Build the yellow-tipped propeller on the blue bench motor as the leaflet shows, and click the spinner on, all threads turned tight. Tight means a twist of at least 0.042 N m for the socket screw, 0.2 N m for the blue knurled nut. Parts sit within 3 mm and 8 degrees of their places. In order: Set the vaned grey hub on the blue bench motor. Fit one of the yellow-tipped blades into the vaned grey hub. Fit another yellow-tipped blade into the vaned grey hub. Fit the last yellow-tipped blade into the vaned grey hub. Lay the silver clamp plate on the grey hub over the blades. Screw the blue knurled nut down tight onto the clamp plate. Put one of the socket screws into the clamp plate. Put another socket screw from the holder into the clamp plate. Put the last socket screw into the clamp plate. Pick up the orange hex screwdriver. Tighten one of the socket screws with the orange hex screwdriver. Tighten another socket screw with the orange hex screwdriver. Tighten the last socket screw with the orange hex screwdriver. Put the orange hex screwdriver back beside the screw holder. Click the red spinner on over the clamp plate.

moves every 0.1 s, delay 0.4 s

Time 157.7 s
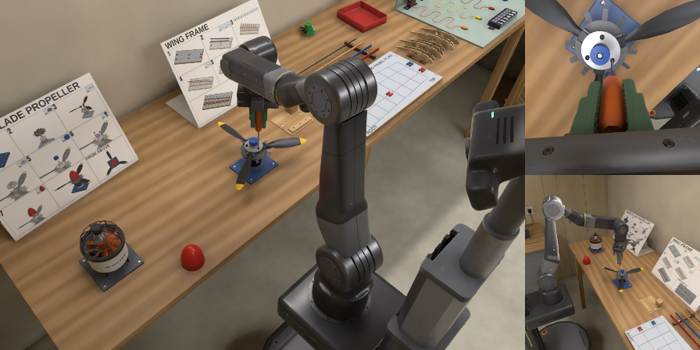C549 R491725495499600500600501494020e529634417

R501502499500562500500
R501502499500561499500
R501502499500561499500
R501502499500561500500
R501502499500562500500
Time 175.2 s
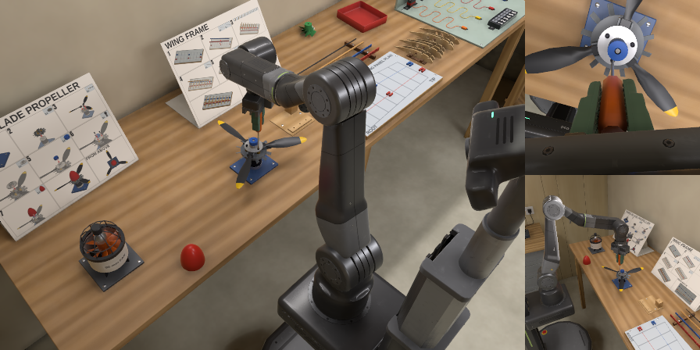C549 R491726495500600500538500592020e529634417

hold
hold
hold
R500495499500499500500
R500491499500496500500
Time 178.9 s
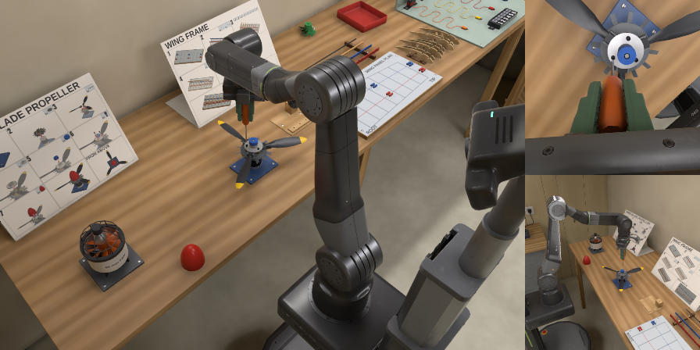C549 R482721498500600500600500503020e525635420

hold
hold
R500503499
R500507499500504500500
R500506499500524500500
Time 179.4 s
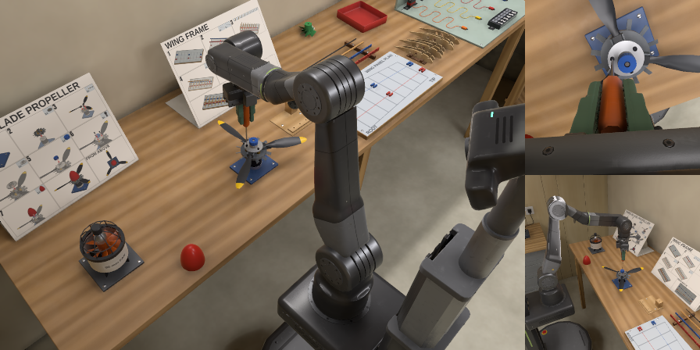C549 R482723498500600500591500542020e524635420

R501502500500547500500
R501501500500558500500
R501501499500560500500
R501501499501561500500
R501501499500561500500
R501501499500561500500
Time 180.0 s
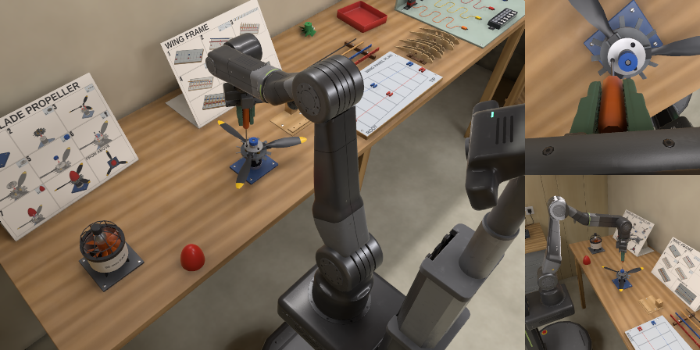C549 R482725497500600500600500508020e524636421

R500501499500561500500
R500501499500560500500
R501501499500560500500
R501501499500561500500
R500501499500561500500
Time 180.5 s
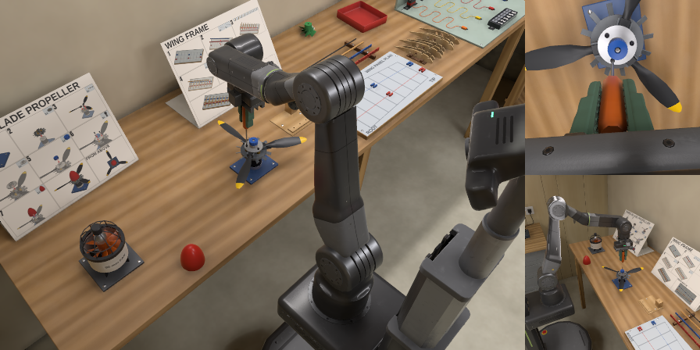C549 R482725497499600500552500414020e524635421

R500501499499561500500
R500501499500561500500
R500501499500560501500
R500501499500560501500
R500501499500561501500
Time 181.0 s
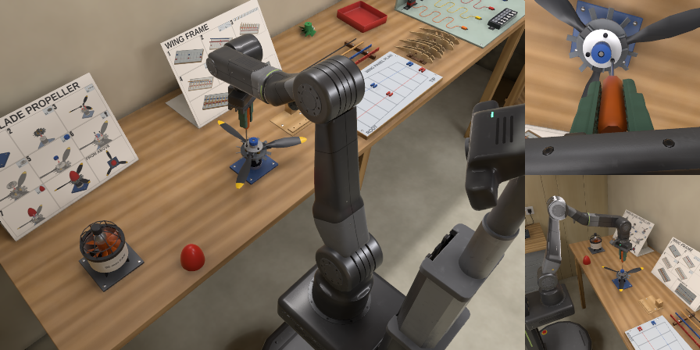C549 R482725497500600501446501416020e524635420

R500501499500561500500
R500501500499561500500
R500501500499561501500
R500501500500561501500
R500501499500560500500
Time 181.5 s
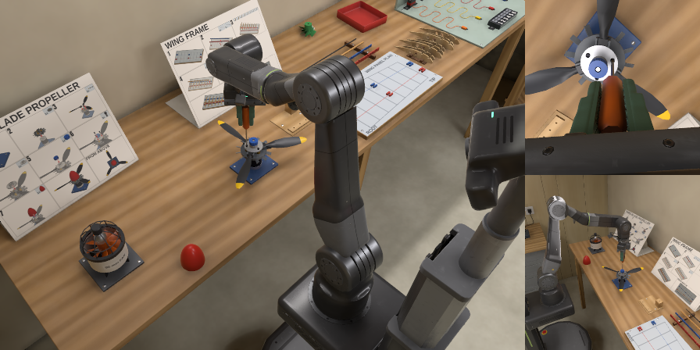C549 R482725497500600501401500511020e524635420

R500501499500560500500
R500501500500561500500
R500501500500561500500
R501501500500557500500
R501498499501536501500
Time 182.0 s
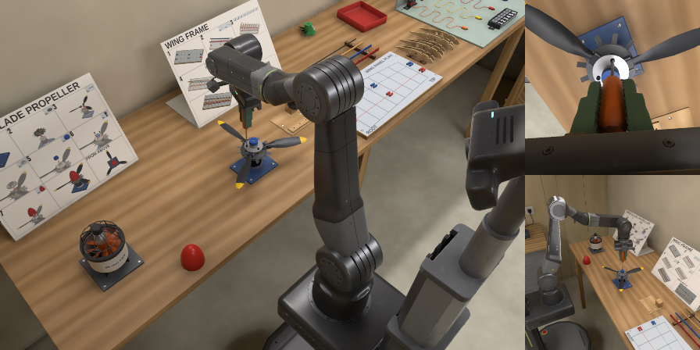C549 R482725497500600500466500594020e524636421

R500495499501510500500
R500495499500478500500
R500497499500453500500
R501499499500442500500
R501499499500440500500
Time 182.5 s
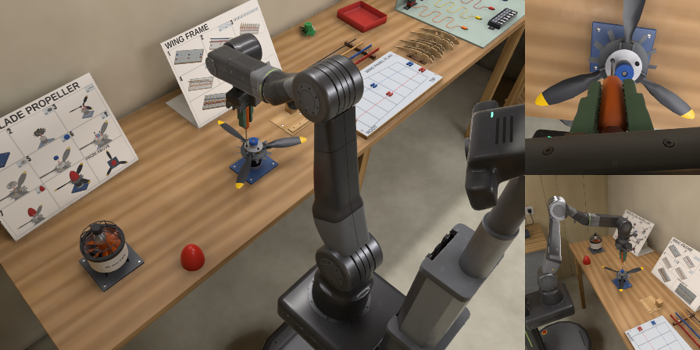C549 R482725497500600500558500582020e524636421

R501499499500440500500
R501499499500440500500
R501499498500440500500
R501499499500440500500
R501499499500440500500
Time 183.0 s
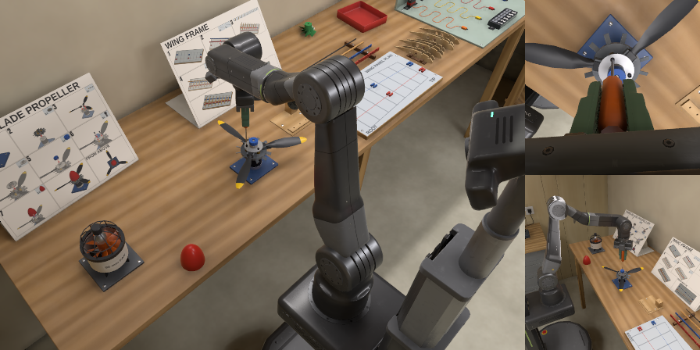C549 R482724497500600500484500599020e524635420

R501500499500440500500
R500500499500440500500
R501499499501440500500
R501499499501440500500
R501499499500440500500
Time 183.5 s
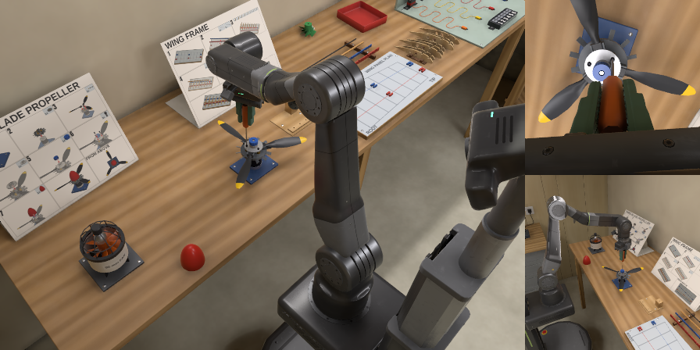C549 R482724497500600500404500530020e524635420

R501500500500440500500
R501499500500440500500
R500499500501440500500
R500499500501440500500
R501500499500440500500
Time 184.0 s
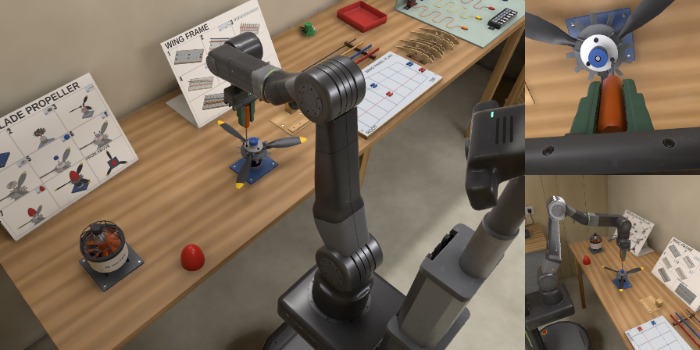C549 R482724497500600500431500428020e525635420

R501499499500440500500
R500499500501440500500
R500499500501440500500
R500499499500440500500
R500500499500444500500
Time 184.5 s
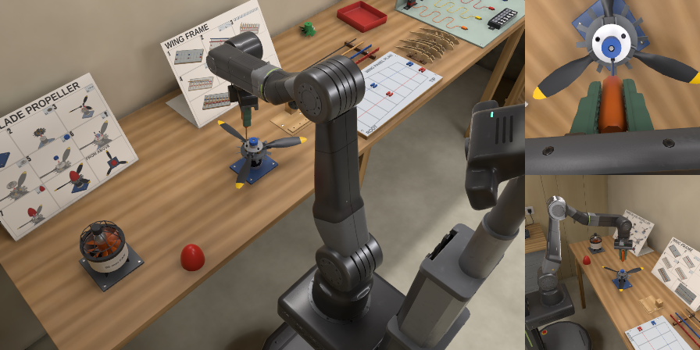C549 R482724497500600500534500406020e524635420

R500503499500464500500
R501505499
R501504499500498500500
hold
hold
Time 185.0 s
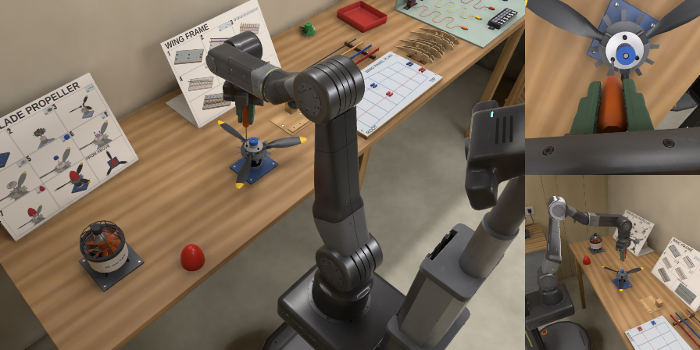C549 R482724498500600500597500477020e524635421

R500501499500525500500
R501501499500549500500
R501501499500559500500
R501501499500561500500
R501501499500562500500
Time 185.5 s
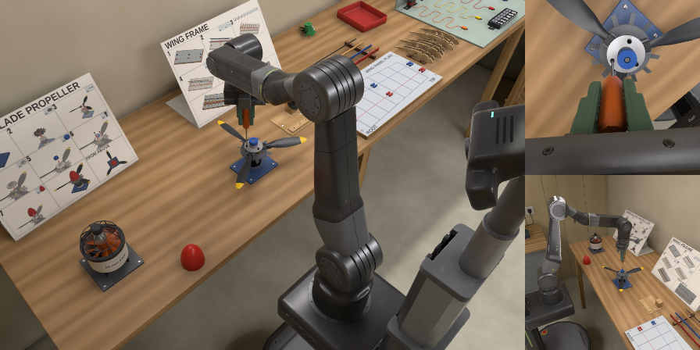C549 R482725498500600500600500499020e524636421

R501501499500561500500
R500501499500561500500
R500501499500561500500
R500501499500561500500
R500501499500561501500
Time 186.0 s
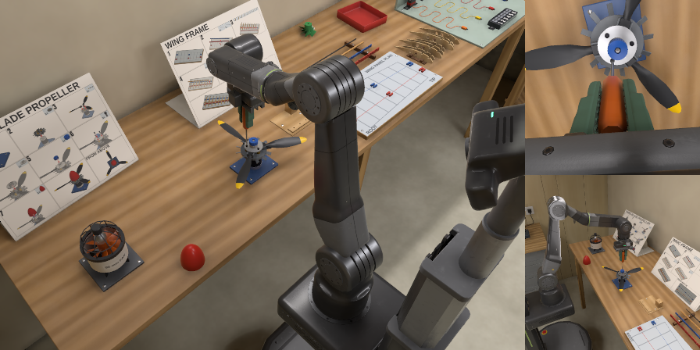C549 R482725497500600500561500421020e524635421

R500501499500562501500
R500501499500562500500
R500501499499561500500
R500501499500561501500
R500501499500561501500
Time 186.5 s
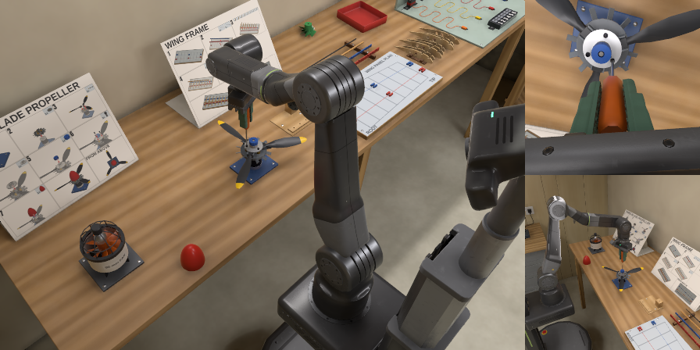C549 R482725497500600501447500415020e524635420

R500501499500561500500
R500501500499561500500
R500501500500561501500
R500501499500561501500
R500501499500561500500
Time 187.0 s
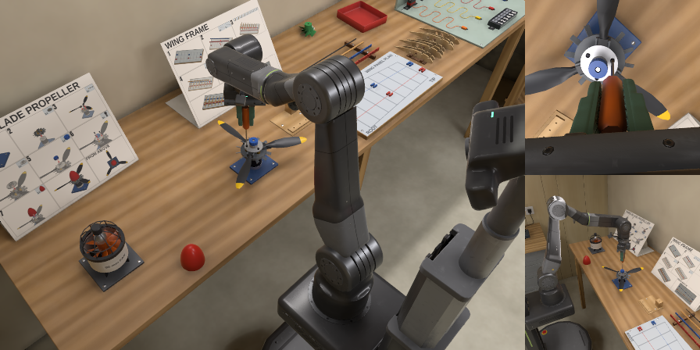C549 R482725497500600501400500499020e524635420

R500501500500561500500
R500501500500561501500
R501501500500561501500
R500501500500557500500
R500498500500536500500
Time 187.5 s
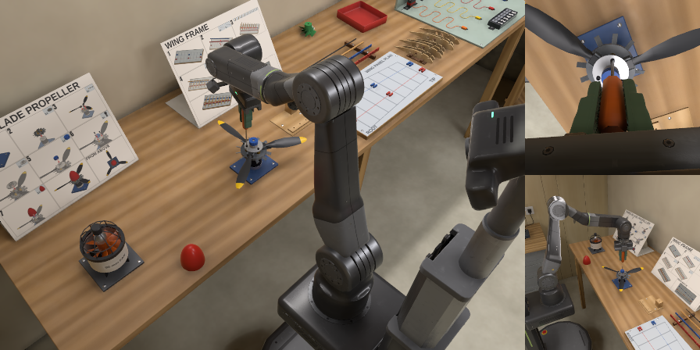C549 R482725497500600500466500594020e524636421

R500495499500510500500
R500494499501478501500
R501497499501453500500
R501499499500442500500
R500500499500441500500
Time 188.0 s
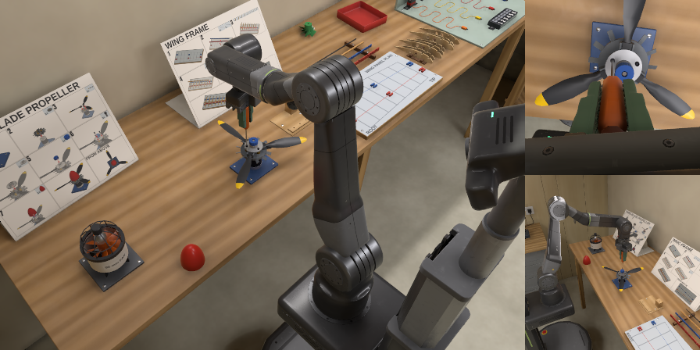C549 R482725497500600500558500582020e524636421

R501499499500441500500
R501499498500440500500
R501499498500440500500
R501500499500440500500
R501499499500440500500
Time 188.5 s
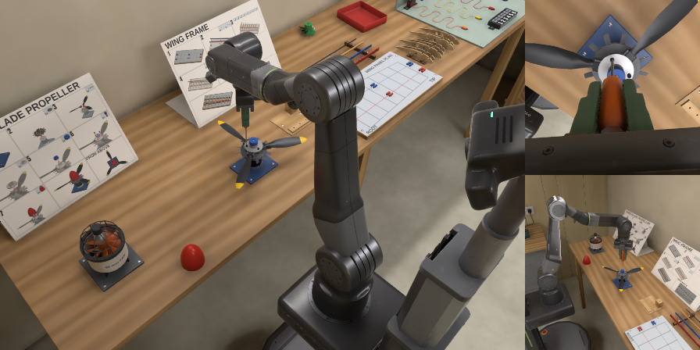C549 R482724497500600500484500599020e524635420

R501499499500440500500
R501499499501440500500
R501500499501440500500
R501499499500439500500
R501499500500439500500
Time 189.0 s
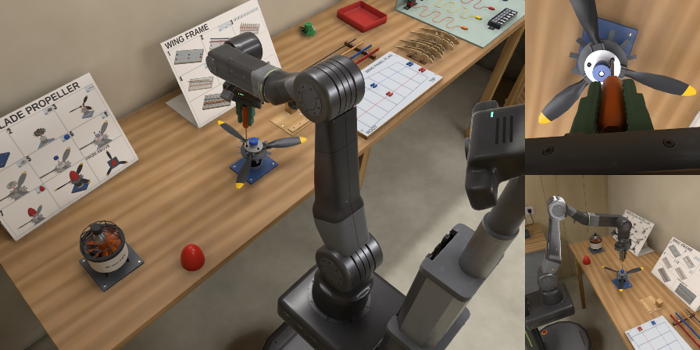C549 R482724497500600500405500530020e524635420

R501499500500440500500
R500500500501440500500
R500500499501440500500
R501499499501440500500
R501499500500440500500
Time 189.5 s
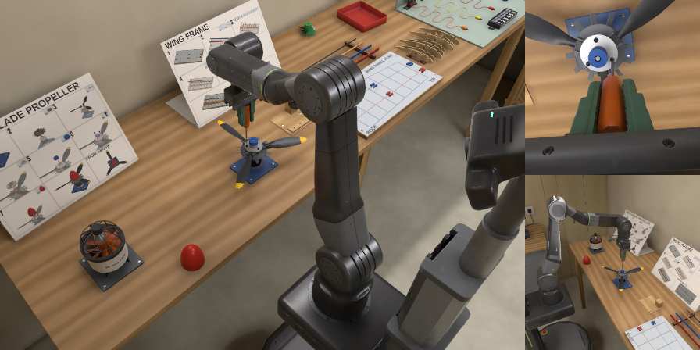C549 R482724497499600500431500427020e525635420

R500499500500440500500
R500499500501440500500
R500499499501440500500
R500499499500440500500
R500500499500444500500
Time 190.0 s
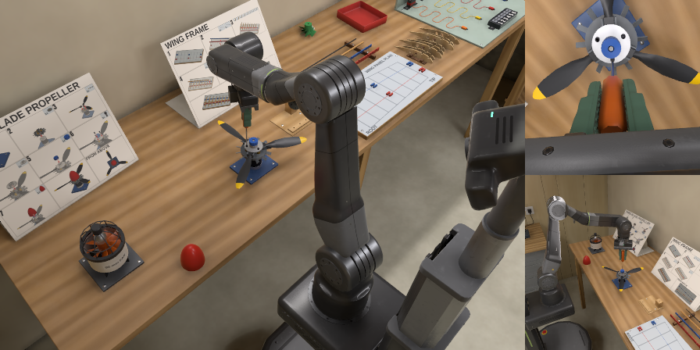C549 R482724497500600500534500406020e524635420

R501503499500464500500
R501505499
R500504499
R500501499501500500500
hold
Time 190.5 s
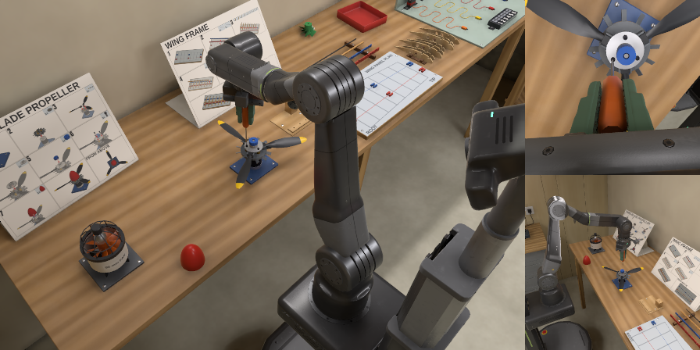C549 R482724498500600500599500487020e524635421

hold
R501501500500525500500
R501501500500550501500
R501501500500560501500
R501501499500561500500
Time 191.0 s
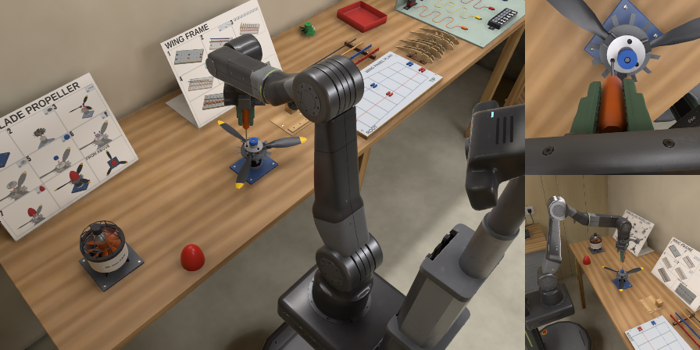C549 R482725497500600501600500499020e524636421

R500501499500561500500
R501501499500561500500
R501501499500561500500
R501501499500561500500
R500501499500561500500
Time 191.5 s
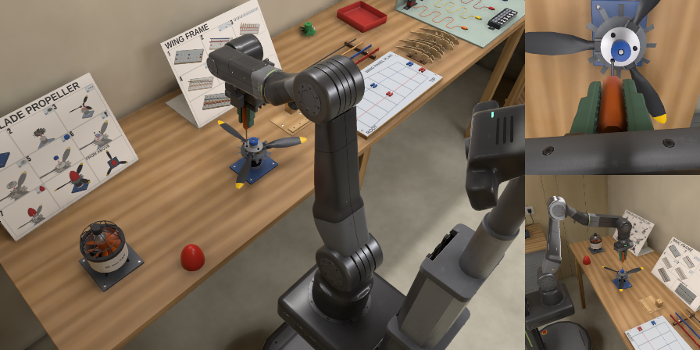C549 R482725497500600500570501428020e524636421

R500501499500561500500
R500501499500561500500
R500501499500562501500
R500501499500562501500
R500501499499561501500
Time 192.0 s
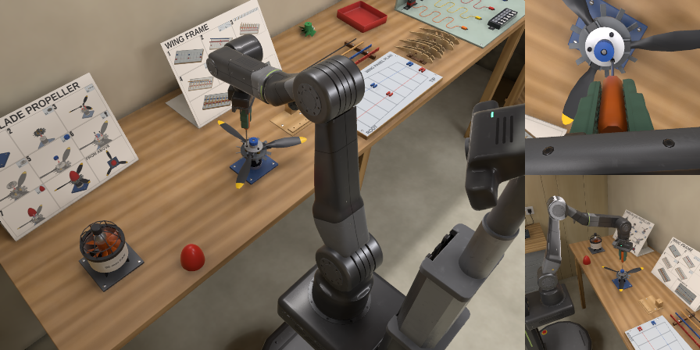C549 R482725497500600501467500406020e524635420

R500501500499561500500
R500501500500561500500
R500501499500561500500
R500501499500561501500
R500501499500562501500
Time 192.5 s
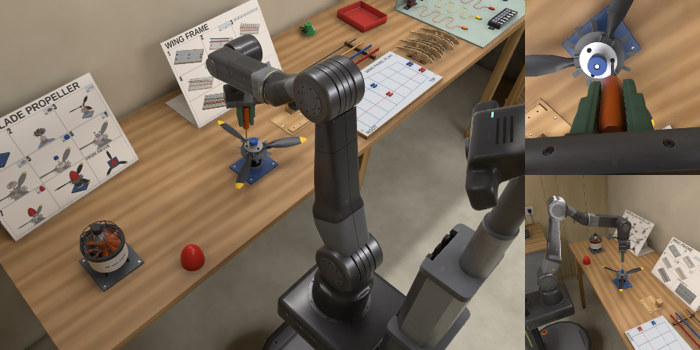C549 R482725497500600500401500488020e524635420

R500501500500562500500
R500501500500561500500
R500501500500561500500
R501501500500561501500
R501501500500557501500
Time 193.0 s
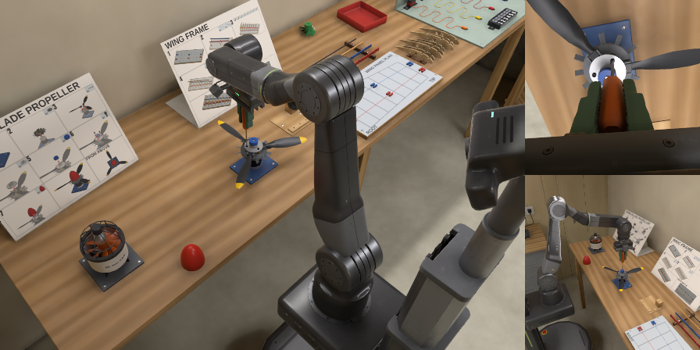C549 R482725497500600500436500577020e524636421

R500498499500537500500
R500495499501511500500
R500495499501478500500
R501497499500453500500
R500499499500442500500
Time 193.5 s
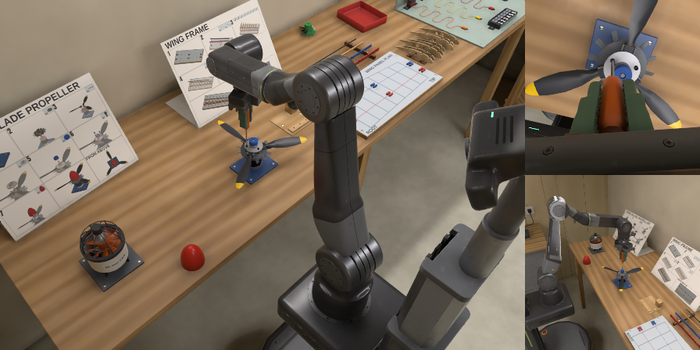C549 R482725497499600500549500587020e524636421

R500499499500441500500
R501499498500440500500
R501499499500440500500
R501499499500440500500
R501500499500440500500
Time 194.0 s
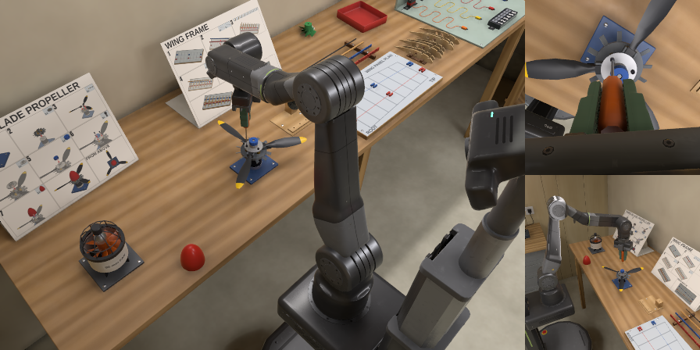C549 R482724497500600500517500599020e524635420

R501500499500440500500
R501499499500440500500
R501499499501440500500
R501499499501440500500
R501499499500440500500
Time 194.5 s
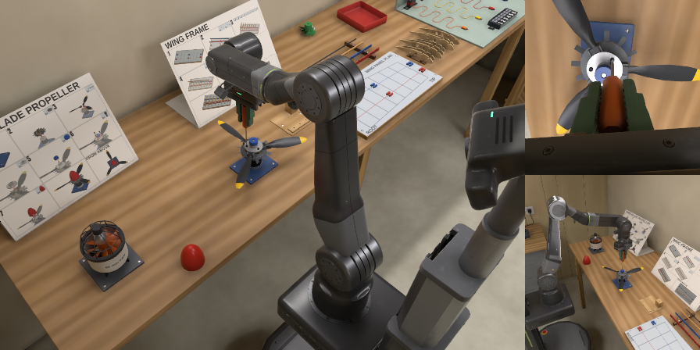C549 R482724497500600500413500550020e524635420

R501499500500440500500
R501500500500440500500
R501500499501440500500
R500499499501440500500
R500499499501440500500
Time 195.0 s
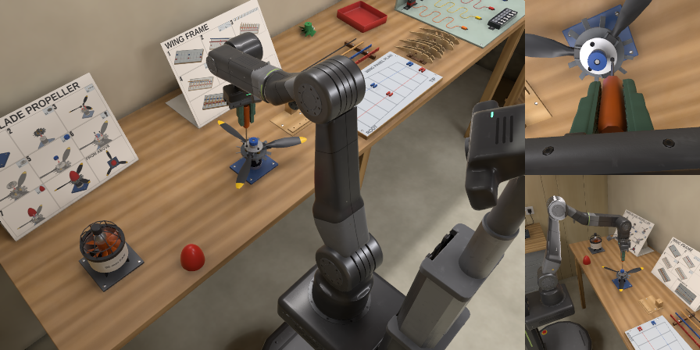C549 R482724497500600500417500445020e525635420

R500499500500440500500
R501499500500440500500
R501499500501439500500
R500499499501439500500
R500499499500440500500
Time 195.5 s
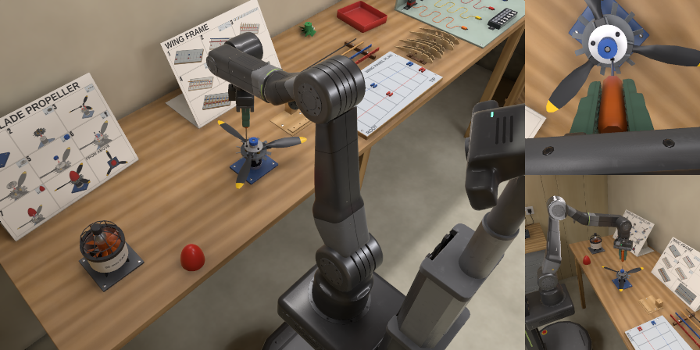C549 R482724497500600500512500401020e524635420

R500500499500444500500
R500503499500465500500
R500505499501487500500
R501504500
hold
